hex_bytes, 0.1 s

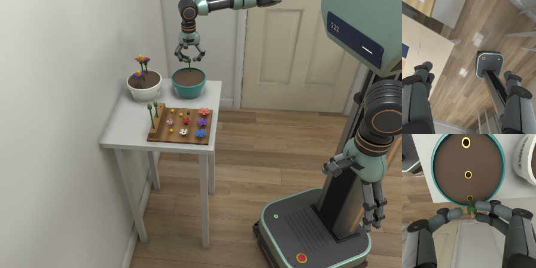R -66 805 1300, 0 100 2, -99 0 12, 20, tips 0 -19 130, 12 18 131, -12 18 131. L 294 594 429, 0 100 0, -34 0 94, 126, tips 0 75 145, 12 -74 147, -12 -74 147. Base. Camera 931, -2 69 72, 100 2 0

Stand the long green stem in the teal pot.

80A807749800800800D8B800800800800800800800800800800800800800800800000800800800800800800800800800800800800
